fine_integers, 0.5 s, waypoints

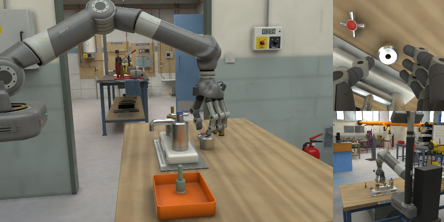R 734 -43 86, 0 0 -100, 37 -93 0, 58, tips 0 -42 176, 30 37 180, 0 39 178, -30 37 180. Camera 304 -1018 349, 27 95 -19, 96 -28 -3
73439,-4285,8620,30823,5921,-3,5762,0,-4152,17578,3035,3748,18008,0,3939,17805,-3034,3737,18013

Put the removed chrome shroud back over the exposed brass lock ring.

73450,-4249,3896,30824,5900,0,7070,0,-4819,17578,3034,12506,15729,0,4595,17805,-3034,12498,15728
